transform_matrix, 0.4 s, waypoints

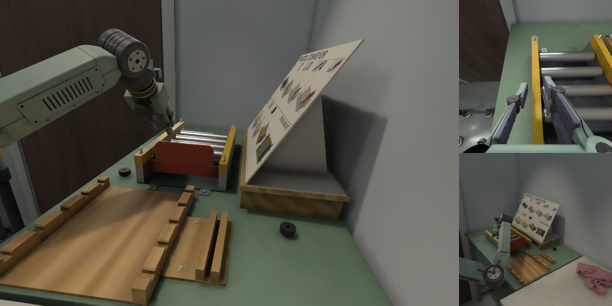R 671 172 100, -1 69 -72, 100 1 -1, 28. Base. Camera 932 -431 268, -10 93 -36, 99 13 7
matrix: -0.002 1.000 -0.012 0.671 0.723 0.010 0.690 0.172 0.690 -0.007 -0.723 0.100; gripper: 0.028
base: 0.000 0.000 0.000

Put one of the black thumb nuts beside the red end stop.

matrix: 0.243 0.964 0.106 0.648 0.826 -0.263 0.498 0.149 0.508 -0.034 -0.861 0.109; gripper: 0.037
